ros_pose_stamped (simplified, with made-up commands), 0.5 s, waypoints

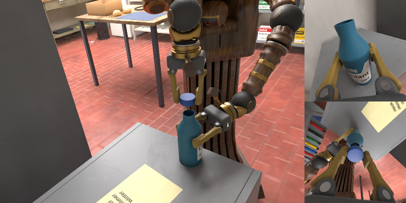R 541 -228 219, -1 0 -100, -40 -92 0, 39. L 543 -230 98, 37 -92 -13, -93 -37 0, 67. Camera 1076 -342 536, -86 3 -51, 10 99 -11
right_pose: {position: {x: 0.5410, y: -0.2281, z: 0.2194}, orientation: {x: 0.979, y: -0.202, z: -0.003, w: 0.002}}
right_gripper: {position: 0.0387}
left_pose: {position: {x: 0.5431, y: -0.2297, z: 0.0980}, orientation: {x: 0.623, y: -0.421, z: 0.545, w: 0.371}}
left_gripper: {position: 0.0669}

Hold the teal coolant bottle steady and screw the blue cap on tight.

right_pose: {position: {x: 0.5417, y: -0.2253, z: 0.1975}, orientation: {x: 0.981, y: -0.196, z: -0.002, w: 0.000}}
right_gripper: {position: 0.0294}
left_pose: {position: {x: 0.5435, y: -0.2299, z: 0.0972}, orientation: {x: 0.624, y: -0.421, z: 0.544, w: 0.371}}
left_gripper: {position: 0.0607}
